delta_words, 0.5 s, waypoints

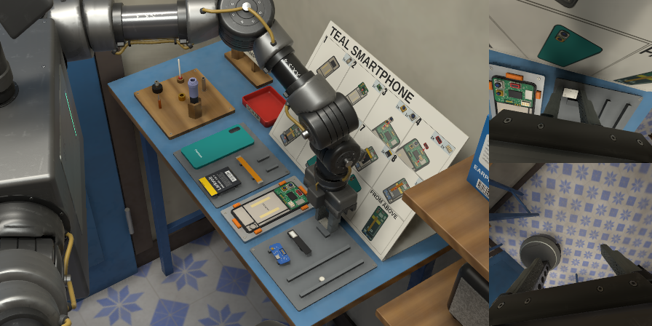R 59 881 295, 0 100 0, 19 0 -98, 110. L 157 1103 906, 0 100 0, 54 0 -84, 30. Base. Camera 1939, -1 72 70, 100 1 0

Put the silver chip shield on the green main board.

R right 0 L left 2 up 13 near 1 tipaway 0 close 8 B500500500
